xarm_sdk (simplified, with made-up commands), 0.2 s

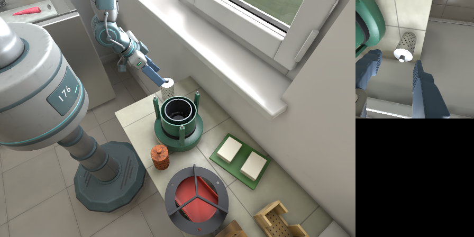R 417 205 989, 48 25 -84, -46 89 0, 72. Camera 568 -368 1510, -6 55 -83, 100 9 -2
arm.set_servo_cartesian([416.8, 204.5, 989.5, 179.9, 32.8, -152.5])
arm.set_gripper_position(679)

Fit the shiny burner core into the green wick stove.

arm.set_servo_cartesian([434.1, 211.1, 976.2, 179.9, 32.8, -152.5])
